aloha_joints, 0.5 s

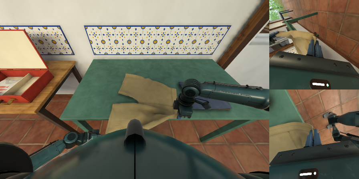R joints 72 59 -94 120 76 -86 -16, 339 -247 899, -12 -8 -99, -98 19 11, 3. L joints -16 50 -33 102 109 -35 -35, 272 149 761, 22 -83 -51, 35 55 -76, 3. Torso joints 454. Base. Head 0 48. Camera 108 0 1380, 67 0 -74, 0 -100 0
[-0.273, 0.873, -0.569, 1.788, 1.903, -0.611, -0.614, 0.03, 1.257, 1.025, -1.646, 2.101, 1.326, -1.494, -0.279, 0.03, 0.454, 0.000, 0.000, 0.000, 0.002, 0.838]

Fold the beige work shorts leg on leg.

[-0.183, 1.115, -0.672, 2.025, 1.807, -0.500, 0.035, 0.04, 1.257, 1.026, -1.645, 2.101, 1.327, -1.494, -0.279, 0.01, 0.455, 0.000, 0.000, 0.000, 0.002, 0.838]
